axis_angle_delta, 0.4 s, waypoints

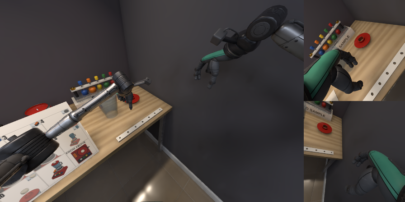R 497 -218 367, -1 1 -100, 97 26 -1, 63, tips 15 7 125, 24 85 125, 6 85 125, -10 40 66, -22 39 59. L 544 126 197, 0 -1 -100, -93 -36 0, 46, tips 15 -16 124, 24 -77 126, 6 -78 125, -10 -40 66, -22 -39 60. Base. Head 0 36. Camera 111 0 570, 78 0 -63, 0 -100 0

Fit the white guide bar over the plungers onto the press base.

right gripper: 6.3; thumb: 0.0 0.0 0.0; index: 0.0 0.0 0.0; middle: 0.0 0.0 0.0; ring: 0.0 0.0 0.0; little: 0.0 0.0 0.0
left position: 2.8 -6.3 -9.2; rotation: 0.00 0.00 1.00 23.3; gripper: 4.7; thumb: 0.0 0.0 0.0; index: 0.0 0.0 0.0; middle: 0.0 0.0 0.0; ring: 0.0 0.0 0.0; little: 0.0 0.0 0.0
base: 0.0 0.0 0.0
head: -0.2 -0.2
